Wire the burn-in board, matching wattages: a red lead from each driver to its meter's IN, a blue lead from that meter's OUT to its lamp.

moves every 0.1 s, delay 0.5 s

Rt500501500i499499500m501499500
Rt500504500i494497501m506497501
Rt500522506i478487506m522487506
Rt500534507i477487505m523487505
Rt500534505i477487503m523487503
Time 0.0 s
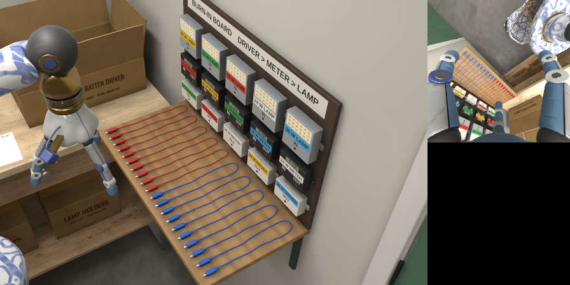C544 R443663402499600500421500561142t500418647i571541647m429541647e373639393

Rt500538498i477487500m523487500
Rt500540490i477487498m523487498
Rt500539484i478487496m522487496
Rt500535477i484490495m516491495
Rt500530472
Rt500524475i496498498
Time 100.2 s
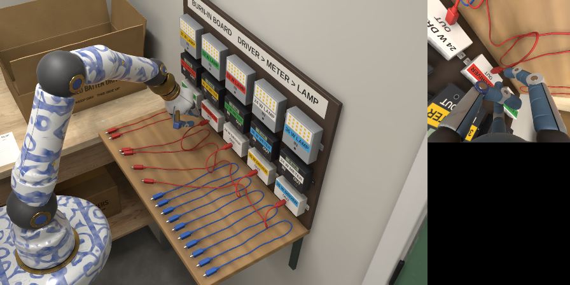C544 R490739529544586528416528546029t500528602i517510647m483510647e426645451

R502508502493486494500
hold
hold
hold
Ri493496501m507496500
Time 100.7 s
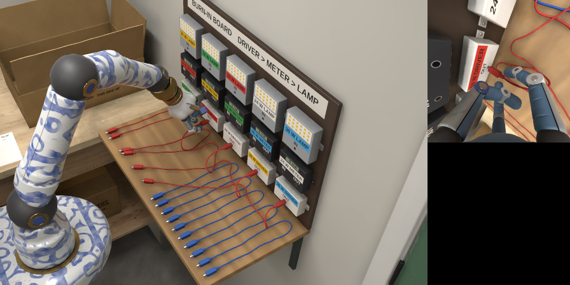C544 R492744531545584529422553467029t500528602i517510647m483510647e432648452

Ri487492493m514492493
Ri486492493m514492493
Ri487492492m513492492
Ri486494491m513493491
Rm514494491
Rt500500498m513495492
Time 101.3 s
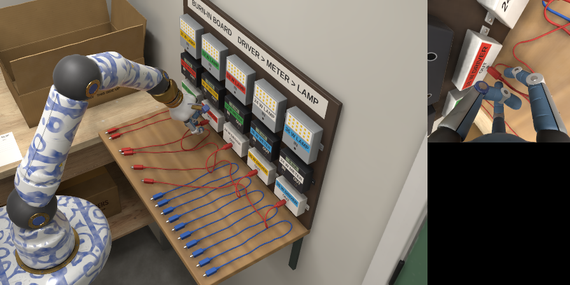C544 R493746531546584529430555455029t500528602i517510647m483510647e433648453

Rt500500497i487497492
hold
hold
hold
R504499502
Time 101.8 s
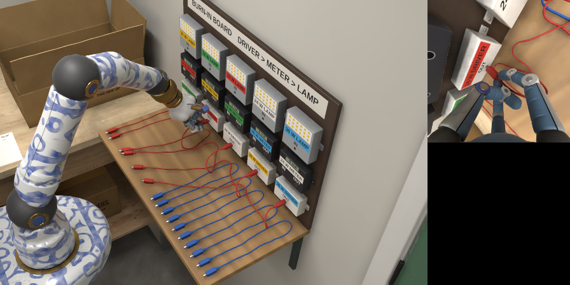C544 R493746531546584529430555455015t500528602i509503643m492503643e433648453

R506499503
R508499504
R510500505500500500500
R511501506t500500502
R512501506t500499500i489494494m510493494
R509501504t500499499
R505501502
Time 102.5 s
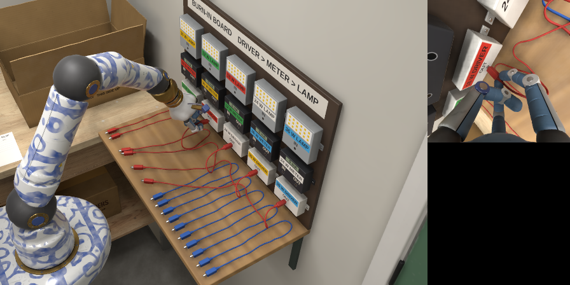C544 R493746532546584529429554455016t500528599i509505643m492505643e433648453

Rm511490493
hold
hold
Rt500501501i506504499m494504499
Rt500501502
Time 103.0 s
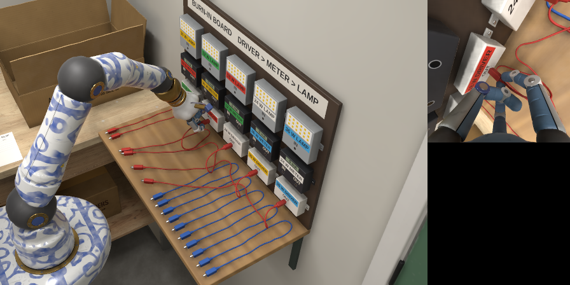C544 R495746533545584529429554454019t500527599i509509644m491509644e435650454

Rt500501503i507503499m493503499
Rt500500501i508503499m492502499
Rt500500498i504502500m493501500
Ri501499502m499499502
Ri498497502m503496502
Ri497496502m504496502
Ri499498503m502498502
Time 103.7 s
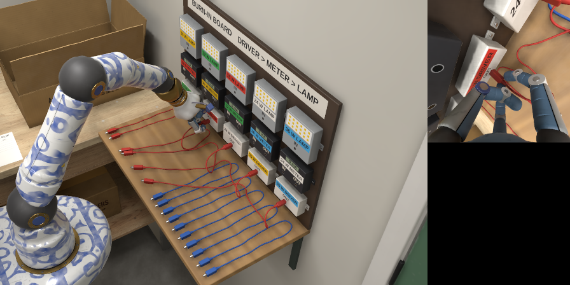C544 R496746533546584529429554455028t500528601i514512642m486513643e435650454

Rt500500501
Rt500500502m500499501
Rt500500502i500499500
R499498500t500500502
R496492498
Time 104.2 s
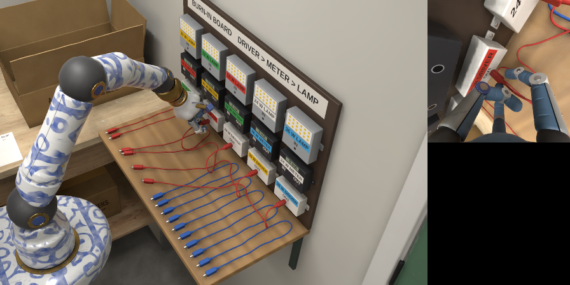C544 R496746533546584529429555455029t500528599i516511644m483511645e435650454

R491485495500500501500
R480478494498500504500
R468475494496500507500
R454480498493500512500
R444488501490500517500
R439495504487500521500
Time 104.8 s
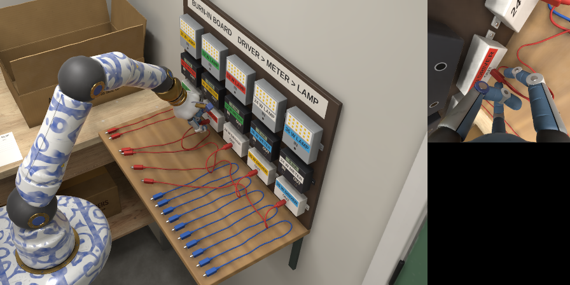C544 R495745533546584529429555455028t500528602i516510646m483510647e434649453

R438500505486500523500
R438505506485500523500
R439510506485500524500
R440515505486500524500
R442519503486500524500
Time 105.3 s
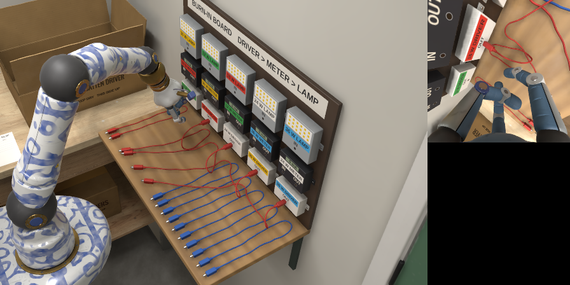C544 R476735531533592522422539451028t500528602i516509646m483509647e428645448

R451522501486500523500
R461523499487500522500
R474521497489500518500
R484517497492500513500
R493510498496500507500
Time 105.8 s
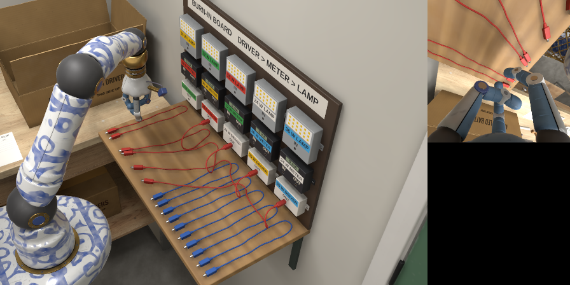C544 R447738532499600500415499447028t500528602i516509646m483509647e434651457

hold
hold
hold
R506511504500499500500
R511521507500498500500
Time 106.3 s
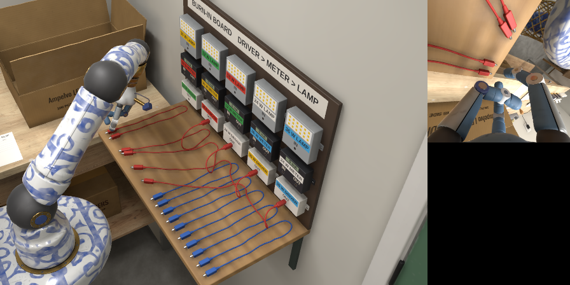C544 R426748531465591478423459452028t500528602i516509646m483509647e444663469

R511524508499498500500
R507519505500498500500
R503513502
R502509500
hold
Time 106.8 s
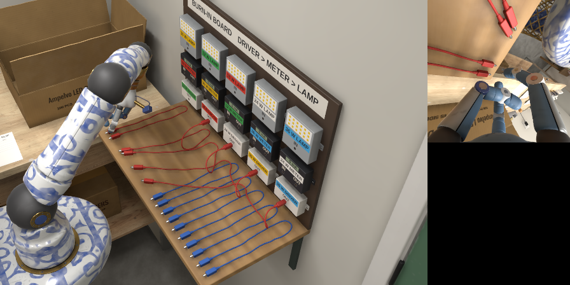C544 R425751531462589476425455452028t500528602i516509646m483509647e445665470

R500501500
hold
R500500500
Ri495497500m505497500
Ri487493493m513492493
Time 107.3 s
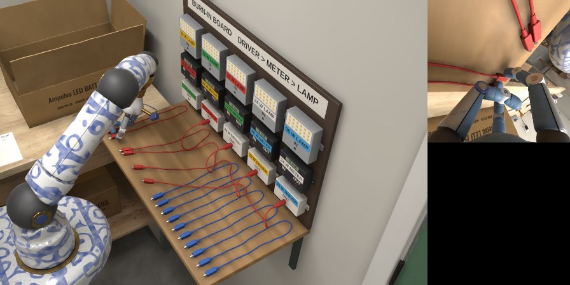C544 R429760533462589474426454450028t500528602i516509646m483509647e448671475

Ri487492493m513493493
Ri487493492m513493492
Ri486496492m515496492
Ri485498492m515498492
hold
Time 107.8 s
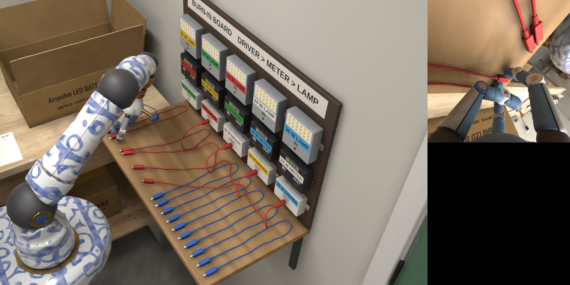C544 R429761533462589475426454450027t500528602i515509646m484509647e448672475

Rt500500497
Ri486499493
hold
hold
hold
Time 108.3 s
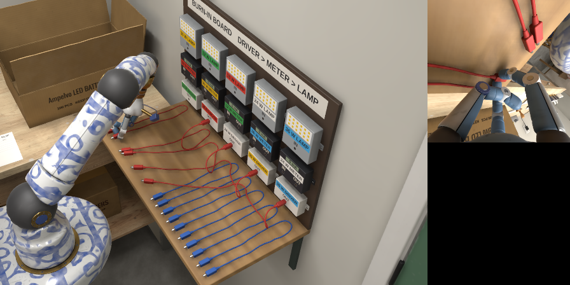C544 R429761533462589475426454450018t500528602i511502643m488503644e448671475

R500493500499502499500
R501486500499505497500
R503477502498512493500
R506473503496522488500
R510472505494534483500
R513474506495543480500
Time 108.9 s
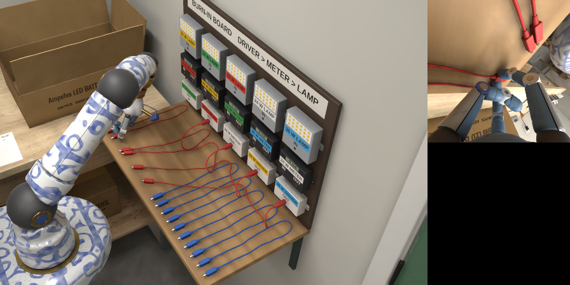C544 R429761533462589475426454450018t500528599i511502643m489503644e448672475

R517477508497547479500
R520480509498549480500
R522485511501550482500
R524488512503550483500
R525491511506551484500
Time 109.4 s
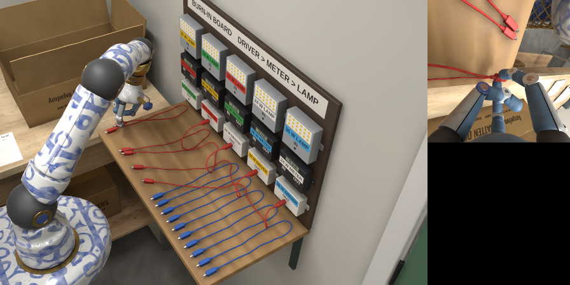C544 R432749535472594482406470486018t500528599i511502643m489503644e441663471

R525494512509551486500
R526498512511551488500
R526500513514550489500
R526502513516550491500
R525504512519550492500
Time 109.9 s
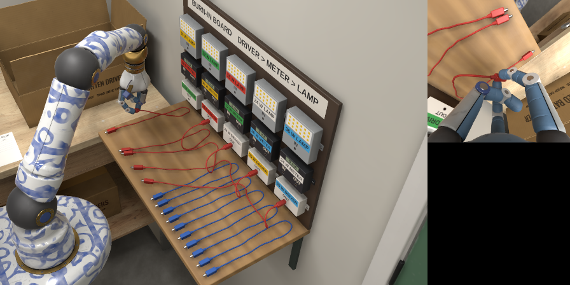C544 R444740541496600497426499568018t500528599i511502643m489503644e429654468

R525507513521549493500
R524509513523547495500
R524511513523542497500
R523513512521535498500
R517511510516525498500
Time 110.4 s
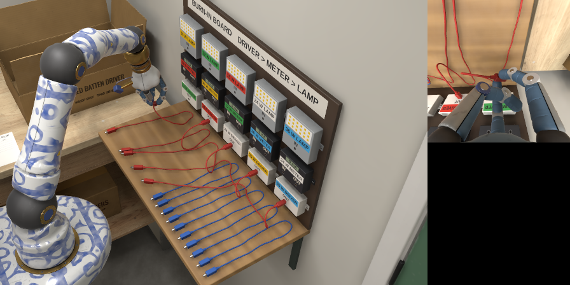C544 R458740548520597512507486599018t500528599i511502643m489503644e421651468

R510509506511516498500
R504505502506507499500
hold
R501500500
hold
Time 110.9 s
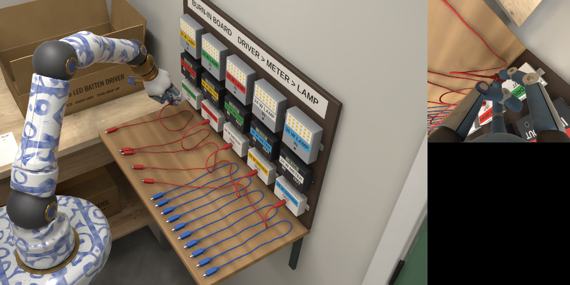C544 R471745555540588525568453557018t500528599i511502643m489503644e416652473

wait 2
R505500504501501499500
R509501507502502498500
R511501508
R509501506499501498500
R507500505494501495500
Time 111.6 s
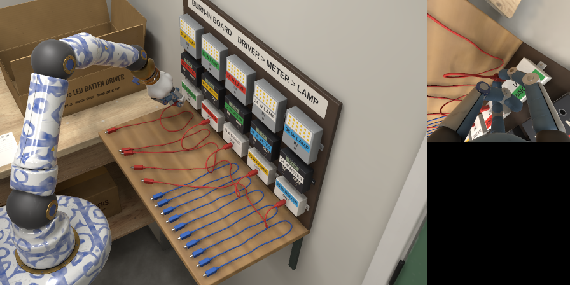C544 R473747556543586527572449547018t500528599i511502643m489503644e414654476

R506501506490500493500
R506501505497500498500
R506501501509500505500
R507499499516500509500
R506500499515500509500
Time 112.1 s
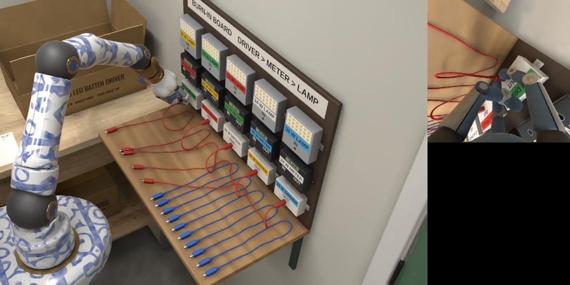C544 R477747559546585526572447545018t500528599i511501643m489502643e415656478

R504500500503500503500
R502501501493500496500
R501501503492500495500
R502500502496500497500
hold
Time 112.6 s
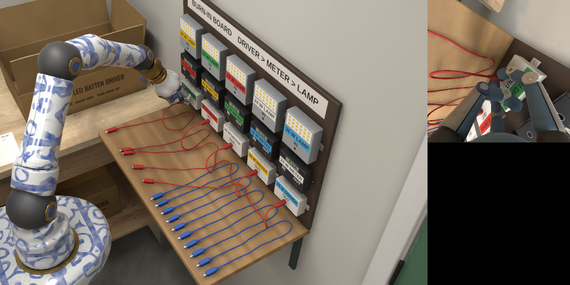C544 R479747561543584533574446541018t500528599i511498641m489499642e416656478

hold
Rt500500502i504504500m495504500
Rt500499499i506503499m494504499
Ri506504499m494504499
Ri506503499m493503499
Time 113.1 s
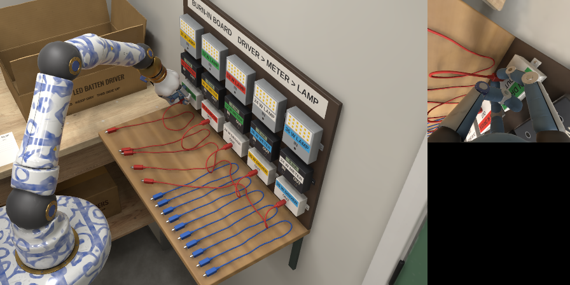C544 R479747561545585528572447544018t500528599i511498641m489499642e416657479

Ri505506503m495506503
Rt500500501i500505504m501505504
Ri496504502m505503502
Rt500501501i496502502m504502502
Rt500501502i496502502m501501503
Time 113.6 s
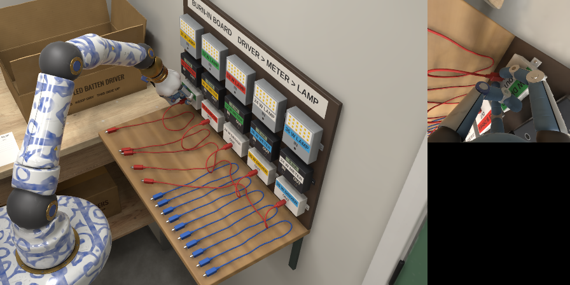C544 R480747561546585528572447544024t500527599i516501640m484502641e416657479

R500500500t500501502i494502501
Rt500500502i494502501
Ri497503502m500501500
Rt500500501i503503503
R500500499i508504503
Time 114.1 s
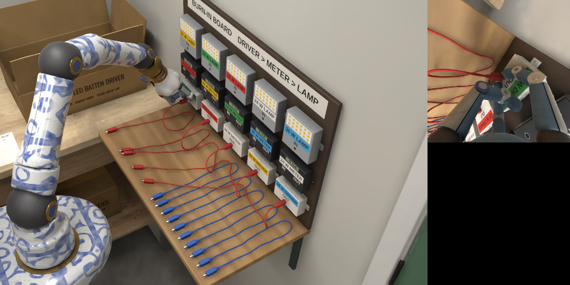C544 R479747561546584528572446544026t500527600i516507644m484508644e416657479

R498496497496496503500i512505503
R494490496492491505500i511503501
R493485494487481501500i508501499
R492485493484469494500i498498498
R491487492481458488500i494498499
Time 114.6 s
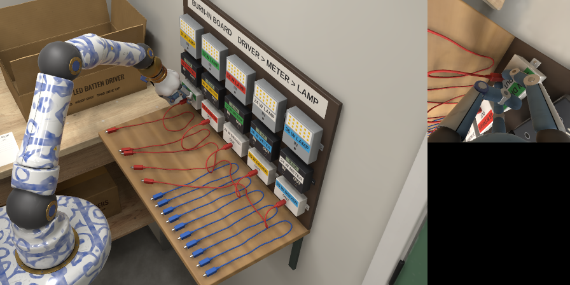C544 R479747561546584528572446544026t500528602i513508647m483509646e416657479

R490491492478451484500
R491494493476447483500i496499500
R494497495475446483500
R497498497475447483500
R499500498475448482500i499500500
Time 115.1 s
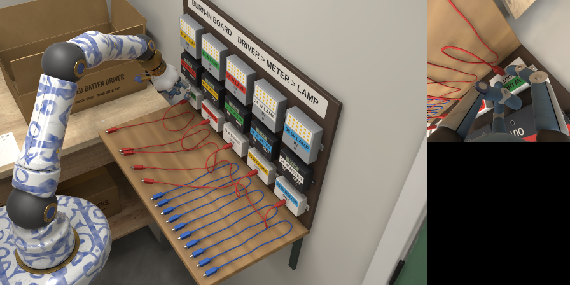C544 R476742558539589525556456570033t500528602i524511647m483510646e420655475

R500500500475448482500
R502501501475448482500
R503503503474448482500
R504506504474448481500
R504509505475451482500
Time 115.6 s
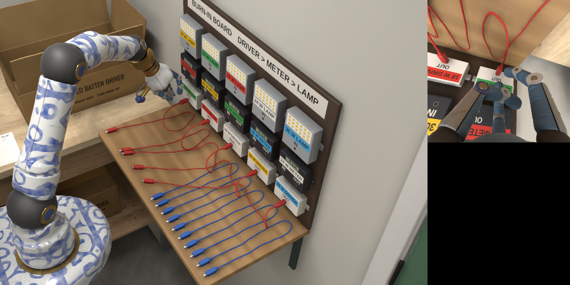C544 R473739555542587527455495589029t500528603i517509647m483510646e421651469

R504512505477455483500
R505514505481463486500
R505514504486473490500
R503509502492485494500
hold
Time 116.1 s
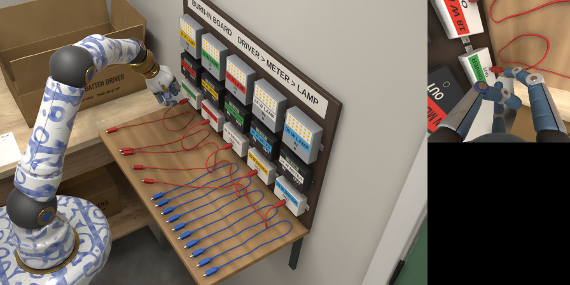C544 R474741557545585528411544509029t500528603i517510647m483510646e426652468

hold
hold
Ri494496500m507496500
Ri486492493m513492493
Ri486492493m514492493
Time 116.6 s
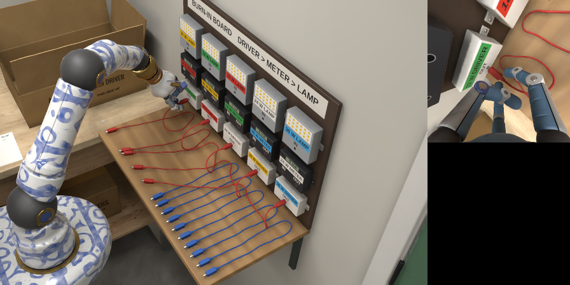C544 R476746559546584529430555455029t500528602i517510647m483510646e431656470

Ri486492492m513493492
Ri486494491m514494491
hold
Rt500500498m514496492
Rt500499497i487496493
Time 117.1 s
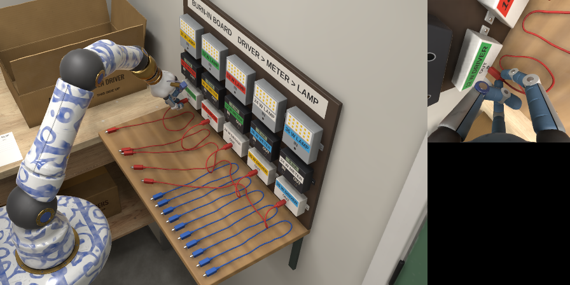C544 R476746559546584529429555455019t500528603i511505645m489505644e431656470

Ri487497493m513497493
hold
hold
hold
R504500501
R506501502
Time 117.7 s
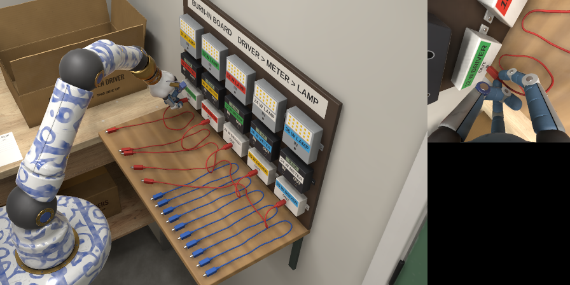C544 R475746558546584529429555455016t500528600i509503643m490503643e430656470

R508500503
R510500504
R511499504500500500500
R512500504t500500499
R508500503m511494494
R504500501
Rt500500501
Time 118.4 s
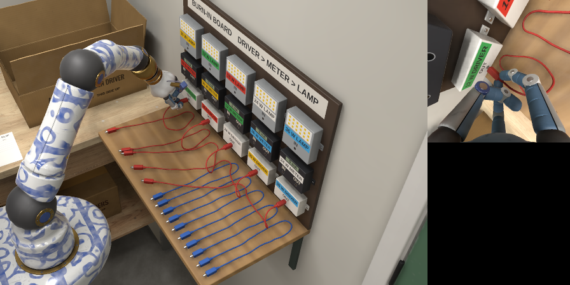C544 R476746559546584529429555455017t500527600i509505644m490505643e431656470

hold
Rt500501502
hold
Rt500501502i503501498m496502499
Rt500500501i506504499m494504499
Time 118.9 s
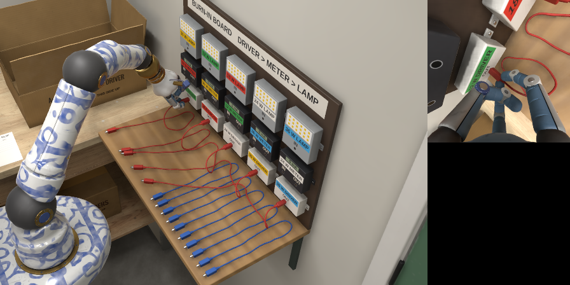C544 R478746560546584529429554454019t500527599i509508644m490508644e432657471

Rt500499498i506504499m494504499
Ri507503499m493503499
Ri505502500m492503499
Ri502500502m498500502
Ri499498502m503497502
Rt500500501i498497502m506496502
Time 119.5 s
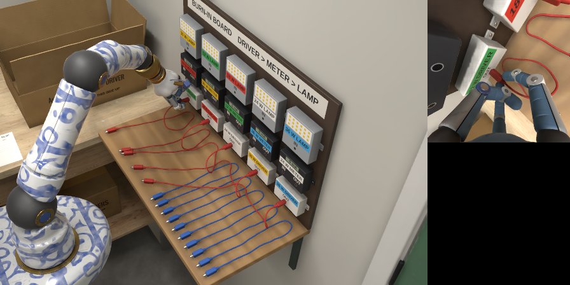C544 R478746560546584529429554454024t500528602i511510643m487510643e432657471

Rt500501501i499498502m504497502
Rt500501502m501499502
Rt500501502
hold
hold
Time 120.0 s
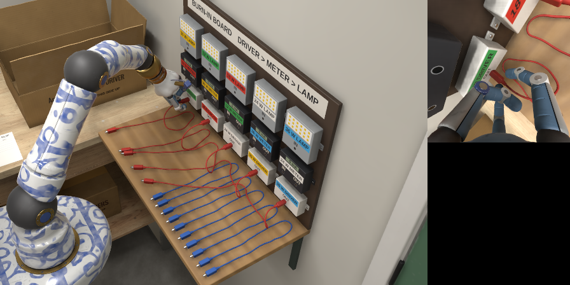C544 R479746560546584529429554455032t500527599i518512644m480512644e432657471

R496492498
R491484495500500501500
R480477490499500504500
R471475487497501508500
R462480485494502513500
R455488485491502518500
R452496486489503522500
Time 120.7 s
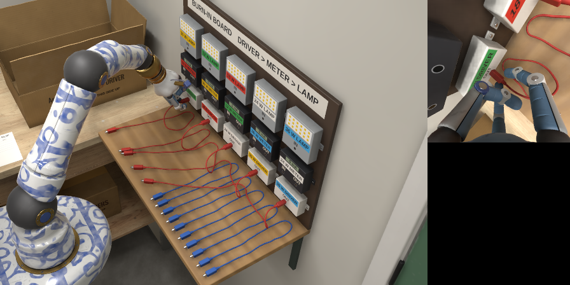C544 R479746560546584529429554455029t500529602i517510646m483510646e432657470

R451501486488503524500
R452505486488503525500
R452509486488503525500
R453514486487504525500
R456518486486504525500
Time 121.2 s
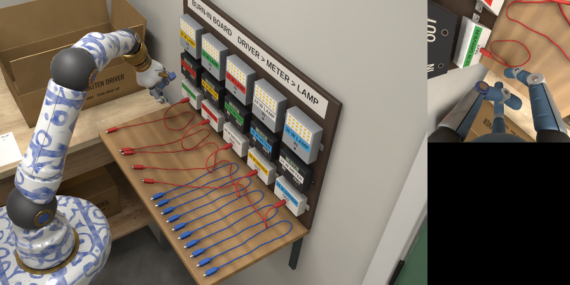C544 R462736553532592522421539453029t500529602i517510646m483510646e428651463

R461522487487503524500
R467524488488503522500
R477522491490502518500
R487518494492502513500
R494510497495501507500
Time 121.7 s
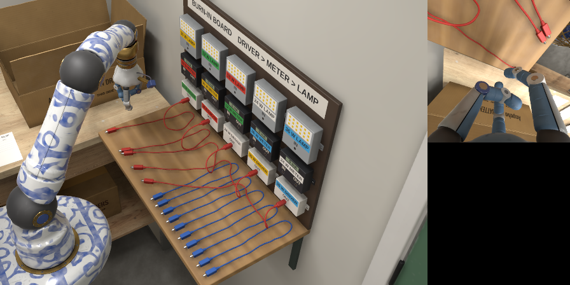C544 R436739545493600501411494455029t500529602i517510646m483510646e433654466

R498504498498500503500
R499500499500500501500
hold
R501502501
R507511503500497500500
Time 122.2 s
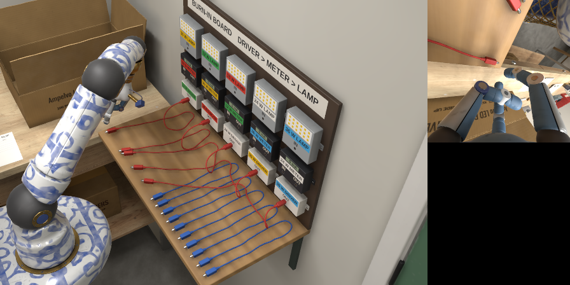C544 R421749539461590484417457464029t500529602i517510646m483510646e442664473

R512520505500494500500
R511521505500494500500
R508518503500496500500
R504513501
R502509500
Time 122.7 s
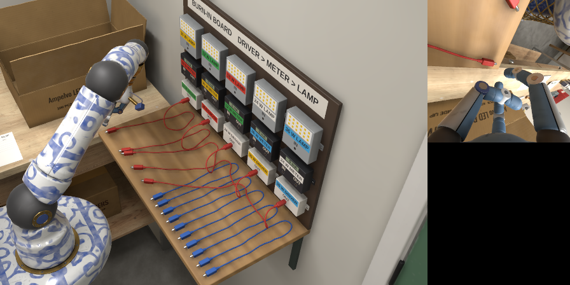C544 R420750538458589482418455465029t500529602i517510646m483510646e443665473

hold
R500501500
hold
hold
Ri494496501m506496501
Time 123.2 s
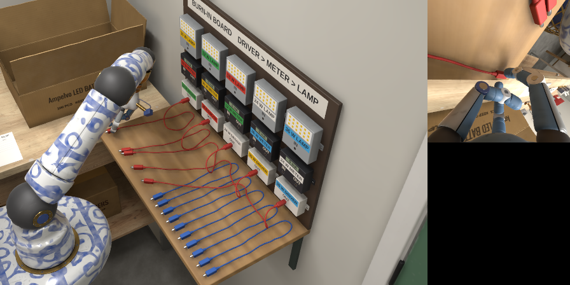C544 R424759540459589479421454459029t500529602i517510646m483510646e446673478

Ri488493494m513493493
Ri487492493m513492493
Ri487493492m513493492
Ri486496492m514496492
Ri485498492m515498492
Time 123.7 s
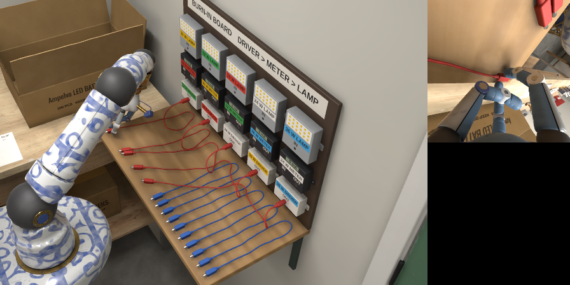C544 R424761540459589479421454459029t500529602i517510646m483510646e446673478

Rt500499498
hold
hold
hold
R501493499500501499500
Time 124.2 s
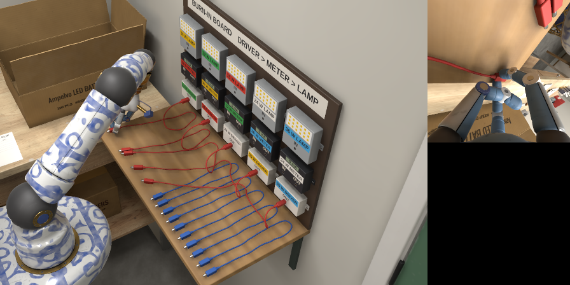C544 R424760540459589479421454459019t500529602i512503644m489502644e446673478

R502485498499504497500
R507474495497512493500
R514466491495521489500
R523462485494532485500
R530462481494541482500
R536465478495546481500
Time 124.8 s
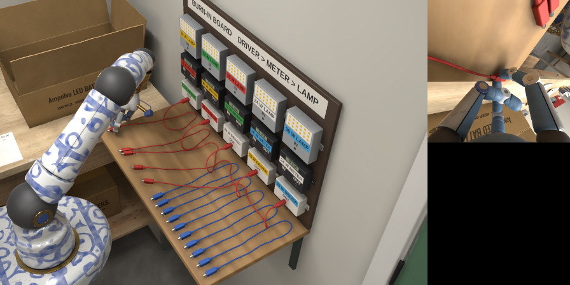C544 R425759540460589479420455460018t500528600i512503643m489502643e446672478

R538468477497548482500
R541473476499549483500
R542476476501549484500
R543478476504548486500
R545480476507549487500
